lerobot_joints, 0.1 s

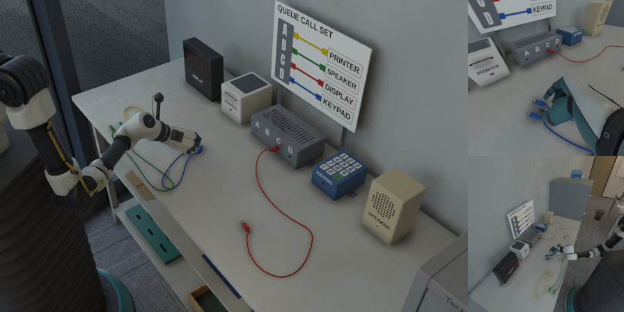R joints -5 11 97 -30 -59 113, 455 -383 65, 63 7 -77, 7 -100 -4, 13, tips 15 27 124, 15 67 125, 7 44 74, -10 41 66, -21 39 60. Torso joints 407. Base. Camera -723 -958 1119, 71 25 -65, 34 -94 0
{"j1.pos": -5.2, "j2.pos": 11.1, "j3.pos": 97.0, "j4.pos": -29.7, "j5.pos": -58.5, "j6.pos": 113.2, "grip.pos": 13, "thumb_x.pos": 14.8, "thumb_y.pos": 27.4, "thumb_z.pos": 124.1, "index_x.pos": 15.1, "index_y.pos": 66.9, "index_z.pos": 125.0, "middle_x.pos": 6.7, "middle_y.pos": 43.6, "middle_z.pos": 73.7, "ring_x.pos": -9.6, "ring_y.pos": 40.6, "ring_z.pos": 66.2, "little_x.pos": -21.1, "little_y.pos": 39.5, "little_z.pos": 59.5, "t1.pos": 407.5, "forward.pos": 0.0, "left.pos": 0.0, "turn_left.pos": 0.0}

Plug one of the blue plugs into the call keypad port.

{"j1.pos": -5.7, "j2.pos": 10.9, "j3.pos": 94.3, "j4.pos": -32.9, "j5.pos": -55.8, "j6.pos": 114.6, "grip.pos": 13, "thumb_x.pos": 14.6, "thumb_y.pos": 27.5, "thumb_z.pos": 124.2, "index_x.pos": 14.9, "index_y.pos": 66.6, "index_z.pos": 125.0, "middle_x.pos": 6.6, "middle_y.pos": 43.8, "middle_z.pos": 73.9, "ring_x.pos": -9.6, "ring_y.pos": 40.6, "ring_z.pos": 66.3, "little_x.pos": -20.9, "little_y.pos": 39.5, "little_z.pos": 59.6, "t1.pos": 407.5, "forward.pos": 0.0, "left.pos": -0.1, "turn_left.pos": 0.0}
